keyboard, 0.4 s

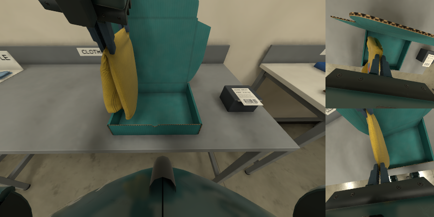R -118 76 262, -15 87 48, 99 17 0, 6. L -120 70 425, 10 99 10, 100 -10 1, 6. Base. Head 0 45. Camera 380, 0 71 71, 100 0 0

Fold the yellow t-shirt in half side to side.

R> d11 f15 w10 q1 x1 L> d10 f15 w10 x1
